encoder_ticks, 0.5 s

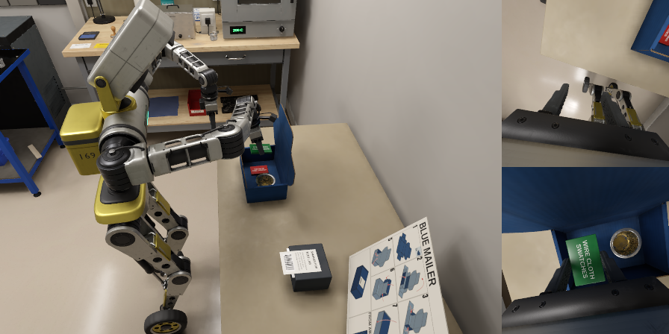R joints 93 -5 -103 70 81 -75 80, 502 84 133, 27 -1 -96, -6 -100 0, 54. L joints 114 71 -121 130 91 -78 57, 329 270 150, 0 0 -100, 0 -100 0, 60. Torso joints 445. Base. Camera 267 -887 945, 15 72 -68, 98 -20 0
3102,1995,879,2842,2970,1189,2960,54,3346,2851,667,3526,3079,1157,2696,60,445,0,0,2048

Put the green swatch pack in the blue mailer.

3051,1986,833,2820,2938,1244,2970,44,3341,2850,664,3526,3073,1162,2698,60,448,0,0,2048
